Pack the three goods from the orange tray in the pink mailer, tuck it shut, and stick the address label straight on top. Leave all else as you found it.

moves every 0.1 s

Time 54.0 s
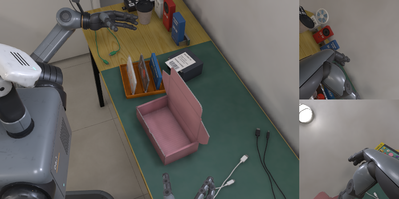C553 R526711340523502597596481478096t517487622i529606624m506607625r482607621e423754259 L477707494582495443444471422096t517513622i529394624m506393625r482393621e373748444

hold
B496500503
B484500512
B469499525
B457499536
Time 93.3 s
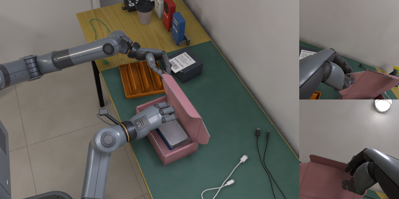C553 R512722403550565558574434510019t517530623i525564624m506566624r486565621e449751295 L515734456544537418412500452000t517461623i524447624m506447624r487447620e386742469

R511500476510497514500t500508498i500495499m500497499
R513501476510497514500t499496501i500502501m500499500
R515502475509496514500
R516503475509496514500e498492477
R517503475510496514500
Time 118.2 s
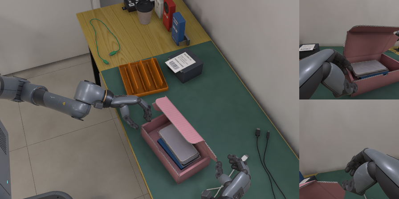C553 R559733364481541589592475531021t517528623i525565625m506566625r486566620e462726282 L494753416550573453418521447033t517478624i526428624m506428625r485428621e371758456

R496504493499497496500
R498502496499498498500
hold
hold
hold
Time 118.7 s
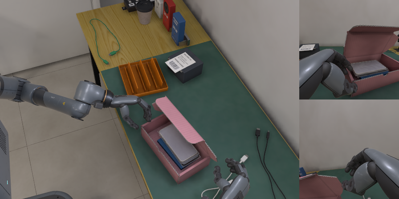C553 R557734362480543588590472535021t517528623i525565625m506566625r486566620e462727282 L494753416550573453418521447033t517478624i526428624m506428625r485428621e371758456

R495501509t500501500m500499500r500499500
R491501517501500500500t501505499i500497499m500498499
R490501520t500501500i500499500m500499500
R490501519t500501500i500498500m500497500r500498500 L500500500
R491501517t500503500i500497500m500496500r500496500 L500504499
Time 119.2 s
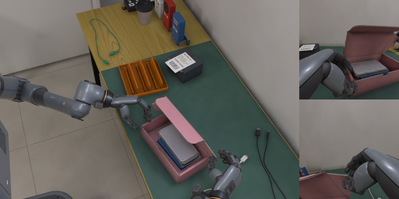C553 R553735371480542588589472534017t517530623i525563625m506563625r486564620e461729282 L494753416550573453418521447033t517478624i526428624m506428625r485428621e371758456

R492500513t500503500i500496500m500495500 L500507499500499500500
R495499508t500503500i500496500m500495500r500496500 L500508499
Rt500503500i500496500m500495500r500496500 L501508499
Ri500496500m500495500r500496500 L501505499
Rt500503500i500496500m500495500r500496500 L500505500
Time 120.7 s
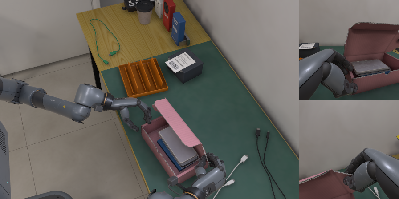C553 R546735370503542591596474509000t517537623i524551623m506553625r487554622e452727267 L494756416551572453419522446033t517478624i526428625m506428625r485428621e370759455

R487502498501515502500e471557516
R487502496501518503500e466562526
R488503495501519503500
R489503495500518503500
R490503497500515503500
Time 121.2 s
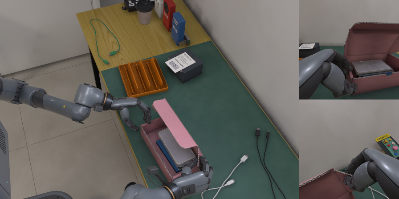C553 R539736367529542586595477479000t517538622i524552623m506553625r487553621e436754279 L494756416551572453419522446033t517478624i526429625m506428624r485428621e370759455

R494503498500511502500
R498503499
hold
hold
hold
R499502501500503502500
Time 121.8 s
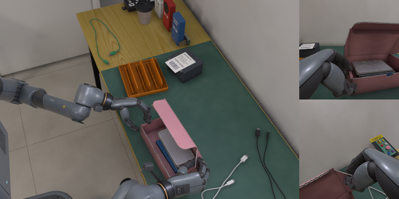C553 R538736367535542584594478472000t517538622i524552623m506553625r487553621e432759284 L494756416551573453419522446033t517478624i526429625m506428624r485428621e370759455

R496502502501506504500t501511496i500495498m500496498r500496498
R494502504501507504500t500504499i500498499m500498499r500499499
R493503504500507504500t500499500i500501500m500501500r500501500
R491503505500507504500t500499500i500501500m500501500r500502500
R490503507501506503500t500498500i500501500m500501500r500502500
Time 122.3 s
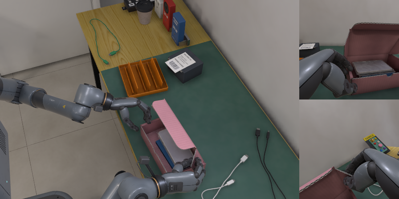C553 R535736368542543580591484461002t517537623i524555624m506556626r487555622e429763291 L494756416551573454419522446033t517478624i526429625m506428624r485428621e370759455

R490503509501506503500t500497500i500501499m500501499r500502500
R490503510501506504500t500494500i500504499m500506499r499506500 Lm500501502
R491502510500504503500t500489501i501510500m500512499r499511499
R492503511t500492501i501510500m500512499r499511499
R494503511i501507500m500510499
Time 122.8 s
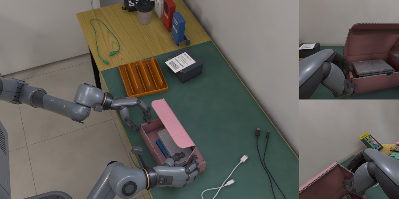C553 R529737372547544577587488453026t517527623i526570625m506569625r486565621e425766298 L494756416551573454419522446033t517478624i526429625m506429624r485428621e370759455

R496502510m500505498 Li500500499
R498502509t500499500i500497499m500501498
R499502507i499494499m500497500
R500502506i499493499m500495501
Ri499492499
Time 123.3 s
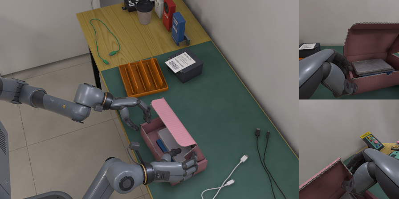C553 R528737375547544577588488453030t517526623i526574624m506571624r485569621e425767300 L494756417551573454419522446032t517478624i526429624m506429624r485428621e370759455

R501502501i499491500 Li500499500m500500502
R502502497i499490499
R503502494i499490499
R505501491i499491499 Li500499501
R507500490e503497491 Lm500499502
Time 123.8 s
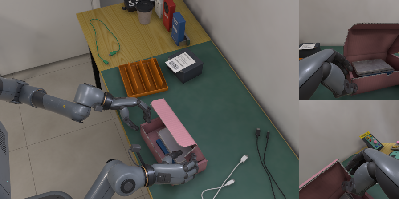C553 R529737373547544577588488453026t517526624i525567625m506568624r485569621e425766299 L494756417551573454419522446032t517478624i526429624m506429624r485428621e370759455

R508500491e504497492
R509499493e505497495
R509499495i500499499
hold
R502501499i500501500
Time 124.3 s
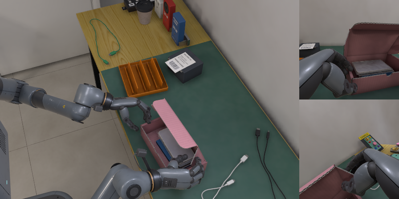C553 R533737369547544577588488454024t517526624i525564624m506568624r485569621e427765296 L494756416551573454419522446033t517478624i526429625m506428625r485428621e370759455

Ri500502500
Li500499499
Ri500502500
Ri500502501
R501501501
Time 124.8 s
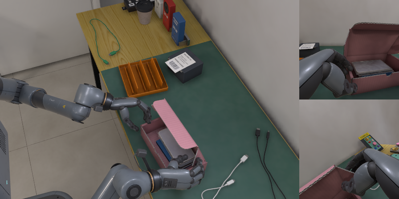C553 R533737369547544577588488453026t517526624i525567624m506568624r485569621e427765296 L494756416551573454419522446033t517478624i526429625m506428624r485428621e370759455

hold
R501501500
hold
R501501500m500500501
hold
L500500500
Rm500499500 L498492500
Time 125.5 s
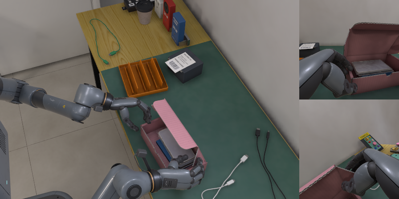C553 R533737369547544577588488453026t517526623i525568625m506569625r485569621e427765296 L493756416550573453419522446034t517478624i526428625m506428625r485428621e370759455

L496486500499496500500t500495500i500504500m500505500r500504500e503499501
R500500500 L496486500499491499500m500507499
Rm500500499 L496489501498487499500t500495500i500504500r500504500
L497491501498484498500t500497500i500504500r500504500
L498493502499483496500t500498499i500501500
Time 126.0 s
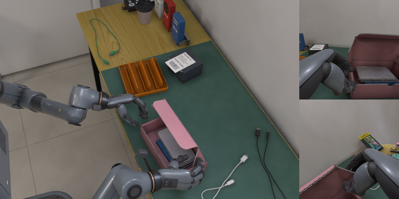C553 R533737369547544577588488453026t517526623i525568625m506569624r485569621e427765296 L492749417559571462430521432022t517472624i525433624m506435625r486433621e371762449

L499494503498484495500t501492498i500504499m500503499
L499494503498484495500t500501500i500499500m500501500
L500493503498484494500t500497499i500502499m500501499
Rm500499500 L501493503497484493500t500493498i500505499m500502499e505506482
L502494503497485492500t501491498
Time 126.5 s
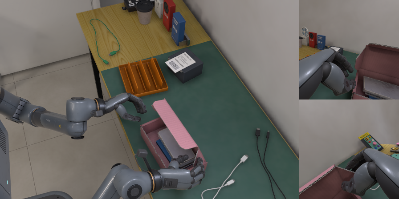C553 R533737369547544577588488453026t517526623i525568625m506569624r485569621e427765296 L492746419576562480457524413014t517467622i525436623m506437624r486435621e373767437

L502495503497486491500
L503495504496486490500t499508503i500497502m500497501
L504495504496487490500t499510503
L504496503496488490500i500497501
Rm500499500 L504497502495488489500i500499500e508501492
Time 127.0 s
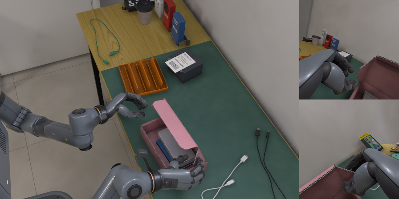C553 R533737369547544577588488453026t517526623i525568625m506569624r485569621e427765296 L494742422589546497485523404018t517470624i525436625m506435624r486435621e376770428

L505498501494488489500e513498500
L505499501495490490500e513497501
L504499501496492493500e509499498
L502500500497495496500
hold
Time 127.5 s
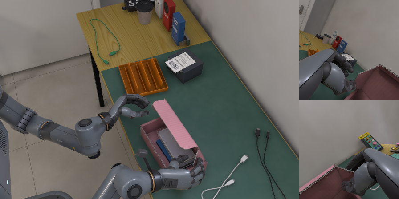C553 R533737369547544577588488453026t517526623i525568625m506568625r485569621e427765296 L497741423594532510505515401020t517471624i525435625m506435625r486435621e381769427

hold
hold
Rm500499500 L507498501t500499500i500501500m500502500r500502500e510496507
L515495502e519492512
L517495502e519493507
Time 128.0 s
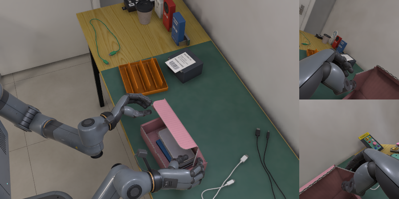C553 R533737369547544577588488453026t517526623i525568625m506568625r485569621e427765296 L500740423594532510505515401018t517471624i525436625m506436625r486436621e385767430

L515495501t500496500i500503500m500502500r500502500e516495501
L513495500t500494500i500505500m500505500r500504500
L512495500i499505500m500505500r500504500
Lt500495500i499506500m500505500r500504500
L502500501t500495500i499506500m500505500r500504500
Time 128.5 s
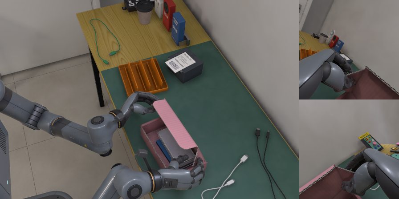C553 R533737369547544577588488453026t517526623i525568625m506568625r485569621e427765296 L507738423594532510505515401008t517465624i525441625m506441625r486440621e392765430

Lt500495500i499506500m500505500r500504500
Lt500495500i500505500m500505500r500504500
Lt500497499i500502499m500500499r501507500
L500500499500499500500t501493497i500504498m500501499
R499500501501499500500 L501499498499498500500t501488495i500506497m500502498r500504500e505498500
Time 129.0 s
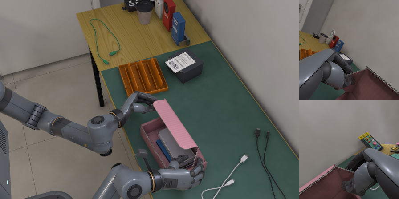C553 R533737369547544577588488453026t517526623i525568625m506568625r485569621e427765296 L507738423594532510506515401000t517462624i524446625m506445624r487447621e392765429

R499499502502498501500m500500499 L502498498497496500500r500502499e510496500
R498498503504498502500 L504497497496494499500t501488496m500502499e515493499
R498497504504498503500 L505497495495493499500e519491499
R498498505504497503500 L506497494495493500500i499507497e521491498
R498497506504497502500m500500501 L506497495495492500500e519492492
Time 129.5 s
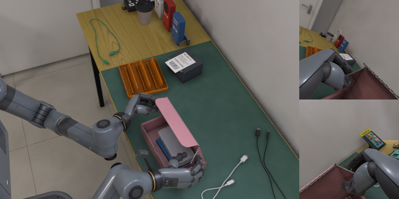C553 R532736371542541581590495457026t517526623i525569625m506568624r485569621e427765296 L509737422593533518517508402000t517461623i524445625m506446624r487448621e400762429

R498498505504497502500 L505498495495493500500
R497499505504497502500 L503498495496494500500
R496500504503498502500i500498499 L502499495497496500500
R497500503i500497499 L501499496497497500500
R498500502501499500500
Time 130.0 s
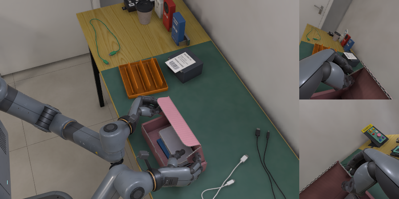C553 R531736373537537585591500460027t517526623i526570625m506568625r485569621e427765296 L510736420590534526527500404000t517461623i524445625m506446624r487449621e406759423

R499500502500499500500i500496499
L500500499
Ri500495499
hold
R497501501 L499501498t501491497i499508498r500499500
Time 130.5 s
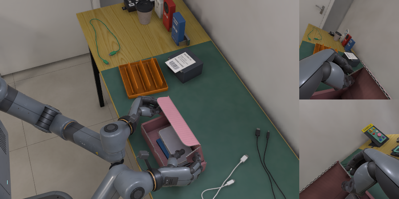C553 R531736373537537585592500460027t517526623i526569624m506568625r485569621e427765296 L510737420590535526528500404000t517461623i524444625m506446624r487449621e406759423

R495503501 L497502497i499507498
R493505500i500495500 L495504496
R492506499 L494506496t501492497
R492507498 L494507496t501492498
R492508498 L494507496
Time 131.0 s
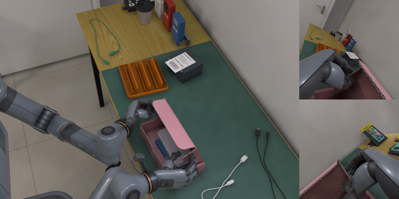C553 R528738372537537585592500460026t517526623i525569625m506568625r485569621e423766295 L508739419590534526528500404000t517461624i524444625m506446624r487448621e404761423

R493509498i500495499 L494508496
R493509498 L495509497
R494509498 L495509498
R495509498i500495498 L495509498
R495509497 L496509499
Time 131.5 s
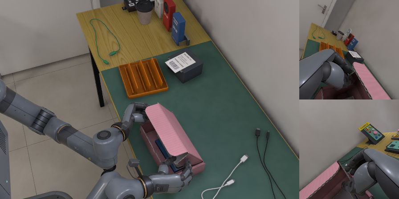C553 R524742370537537585592500460026t517526623i525567625m506568625r485569621e418768293 L504742417590534526528500404000t517461624i524444625m506446624r487448621e400763423

R496508497 L496509500
R498507498 L497507501
R499505498i500497500 L498506501
Ri500498500
hold
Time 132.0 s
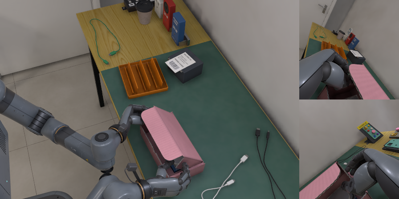C553 R523744368537537585592500460025t517526623i525566624m506568625r485569621e416768292 L503745417590534526527500404000t517461624i524445625m506446624r487448621e398764423

Ri500499500 L501502501
hold
R499501499t500497500i500503500m500502500r500502500
R496499492t500495500i501506500m500505500r500505500
R494496482t500498500i500504500m500502500r500502500e495497481
R499491471499498500500t500494500i501508501m500506500r499506500
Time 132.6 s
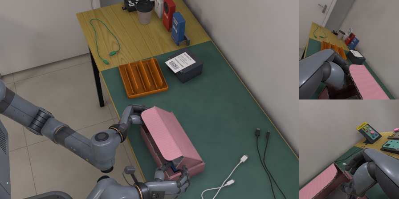C553 R521744365537537585592500460033t516522624i526571624m506572625r485572621e414768288 L503745418590534526527500404000t517461624i524445625m506446624r487448621e398764423

R504486465496497501500t500491500i501510501m500509500r499509500
R504482476491494502500i501508500
R501480493487490503500
R499481503485489503500
R498482507485489503500
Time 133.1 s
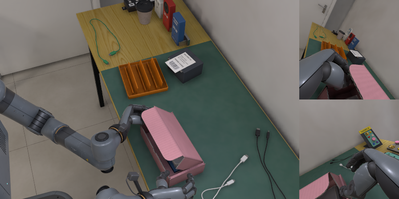C553 R522736355526551582596498471050t516514624i527580625m506580625r484581621e426757272 L503745417590534526527500404000t517461624i524445625m506446624r487448621e398764423

R498482510485489503500
R498483514485488503500
R498485518485488503500
R498486520485489503500
R498487522485489503500
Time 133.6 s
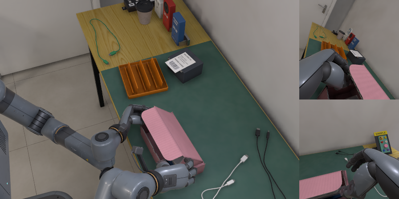C553 R520728362506573568600498493051t516513624i527580625m506581625r484581621e446742271 L503745417590534526527500404000t517461624i524445625m506446624r487448621e398764423

R498488524485489503500
R498490526485489503500
R498491528485489503500
R498492529485489503500
R498493530485489503500
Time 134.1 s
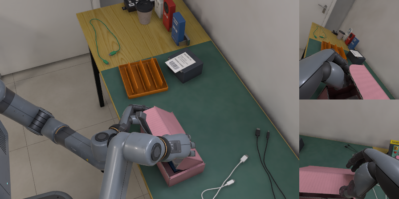C553 R518722377488591540599506516051t516513624i527580625m506581625r484581621e463726285 L503745417590534526527500404000t517461624i524445625m506446624r487448621e398764423

R498495530486489503500
R497496530486489502500
R497498529485489502500
R498499529485489503500
R498501528486489503500
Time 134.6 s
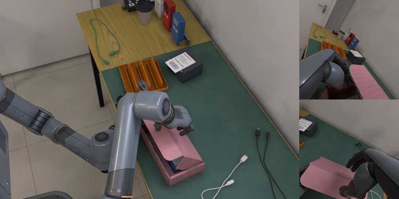C553 R516720392477597509593519533051t516513624i527580625m506581625r484581621e471712305 L503745417590534526527500404000t517461624i524445625m506446624r487448621e398764423

R498502526487489502500
R498502520489492502500
R499502513492494501500
R499502506496497501500
hold
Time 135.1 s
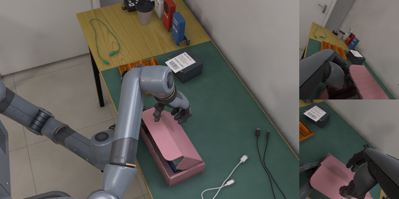C553 R514721400474596488587529541051t516513624i527580625m506581625r484581621e472704319 L503745418590534526527500404000t517461624i524445625m506445624r487448621e398764423

hold
hold
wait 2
R501499500
hold
hold
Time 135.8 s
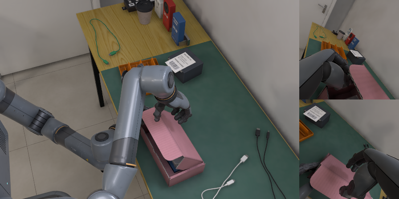C553 R515721400474596488587529541051t516513624i527580625m506581625r484581621e472704319 L503745417590534526527500404000t517461624i524445625m506446624r487448621e398764423

Lt500492497
hold
R499505499 Lt501485494i499511495m500504498r500501499
R497514498 Lt503475489i499516493m500507497r500503499
R496519496 Lt504470485i498519491m500509496r500503499
R496519496
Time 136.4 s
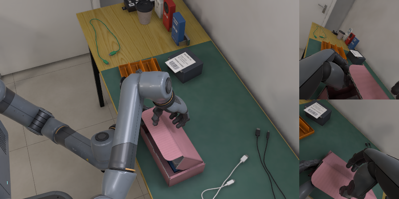C553 R513727399474596488587529541051t516513624i527580625m506581625r484581621e472708317 L503745418590534526527500404000t517460623i524446625m506446624r487449620e398764423

R496515497500500499500 L500502500500501500500t502485494i499510496m500504498r500501500
R496511498501500498500 L499501500500503500500t500501500i500499500m500499500r500499500
R496508498502500497500 L499501500500504501500t500501500
R497506498502500496500 L499501500500505501500t500502500i500498500m500498500r500497500
R497505498e500502492 L499501500500505500500t500502500i500498500m500498500r500497500
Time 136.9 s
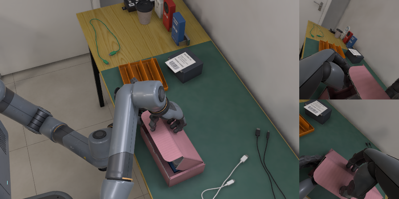C553 R511732398479597491588523542051t516513624i527580625m506581625r484581621e471713312 L502745417592535520521500402002t517462623i524443625m506444624r487448620e396765425

R499503499500500499500 L499500500500504500500t500502500i500498500m500497500r500496500e495500509
L498499500500505500500t500508500i501491500m500492500r499491500
Rt501500500 L497500500500505500500t500509500m500492500r499491500
L494501500500508500500r499491501
L490501498500513500500m500497500r499494501
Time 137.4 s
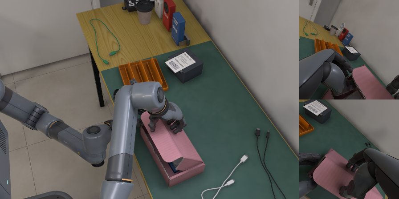C553 R511733398479597491588523542051t517513624i527580625m506581625r484581621e471712311 L500745417593535508509500400020t517471623i525434625m506435624r486436620e391765430

Rm500499499 L487501498500516500500
L486500498500517500500
L482498507500518500500t500505500i500496500m500496500r500495500e466496533
Rm500499500 L476496524500517501500t500510500i501490500m500490500r499490500e455489543
Rt499500500 L486495535502515504500t500515500i501485500m500485500r499489500e464482543
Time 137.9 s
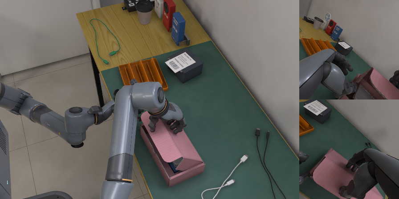C553 R511733398479597491588523542051t517513623i527580625m506581624r484581621e471712311 L490745422591536479477500403035t517479623i526427625m506427624r485427621e373764446

L509497535506513508500t500517500i502483500m500484500r499487501e492478537
R500501500 L531501531509512511500t500514500i501488500m500487500r499487500e518477531
L545503526509511512500t500508500e533477525
L550504522508510511500m500497500e540475519
Rm500499501 L552505518508511511500e543474514
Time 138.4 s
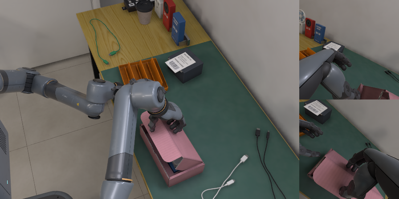C553 R511733398479597491588523542052t517512623i527580625m506581624r484581621e472712311 L510746436575556466455507411065t516494624i527413625m506412625r484412621e381751462

Rt500501500 L553506514507512511500e544473509
L552507509507513510500e544472504
L547509505507514510500e541472501
L541509502507514510500e538473498
L533509498506514509500e534474496
